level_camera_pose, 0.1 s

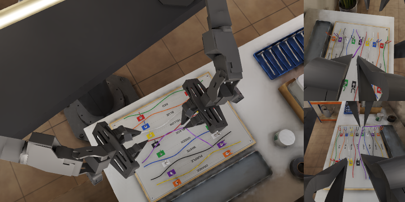R -38 740 128, 64 67 36, 62 -18 -76, 29. L 86 746 170, -39 85 -35, -43 17 89, 11. Camera 1692, -1 95 30, 100 1 0
R490685282564567536562482424029 L521687293461585465457517589011

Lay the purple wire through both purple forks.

R491685282565567536561483423029 L522687293
